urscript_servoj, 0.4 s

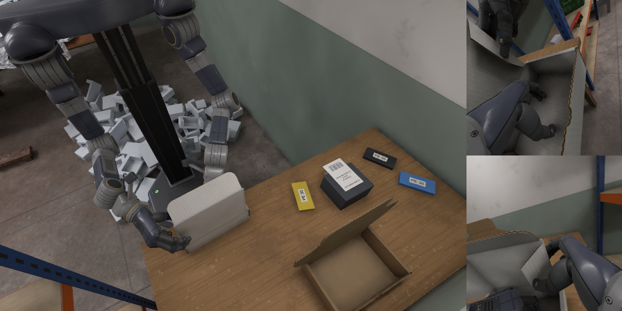R joints -4 18 0 85 41 -41 17, 611 -41 990, 30 79 -54, 95 -23 20, 49, tips 15 12 125, 23 76 125, 6 76 126, -10 41 66, -21 39 60. L joints 23 33 -53 76 36 -60 -21, 542 43 857, 3 2 -100, -68 73 -1, 60, tips 15 -10 123, 24 -85 125, 6 -86 125, -10 -41 62, -22 -40 56. Torso joints 651. Base. Camera 913 18 1643, -57 22 -79, 45 89 -8
servoj([-0.0682, 0.3170, 0.0016, 1.4786, 0.7237, -0.7172, 0.2884]) # right
rq_move(125) # right
set_thumb([0.015, 0.012, 0.125]) # right
set_index([0.023, 0.076, 0.125]) # right
set_middle([0.006, 0.076, 0.126]) # right
set_ring([-0.010, 0.041, 0.066]) # right
set_little([-0.021, 0.039, 0.060]) # right
servoj([0.3943, 0.5674, -0.9282, 1.3282, 0.6328, -1.0512, -0.3646]) # left
rq_move(95) # left
set_thumb([0.015, -0.010, 0.123]) # left
set_index([0.024, -0.085, 0.125]) # left
set_middle([0.006, -0.086, 0.125]) # left
set_ring([-0.010, -0.041, 0.062]) # left
set_little([-0.022, -0.040, 0.056]) # left
set_torso([0.651])
set_base([0.000, 0.000, 0.0000])

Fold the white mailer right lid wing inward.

servoj([-0.0718, 0.3237, 0.0011, 1.4706, 0.7177, -0.7117, 0.2954]) # right
rq_move(132) # right
set_thumb([0.018, 0.016, 0.125]) # right
set_index([0.024, 0.076, 0.126]) # right
set_little([-0.021, 0.039, 0.059]) # right
servoj([0.3991, 0.5497, -0.9337, 1.3013, 0.6320, -1.0255, -0.3858]) # left
rq_move(84) # left
set_thumb([0.015, -0.008, 0.125]) # left
set_index([0.024, -0.086, 0.125]) # left
set_ring([-0.010, -0.041, 0.063]) # left
set_little([-0.021, -0.039, 0.057]) # left
set_torso([0.650])
set_base([0.000, 0.000, -0.0002])
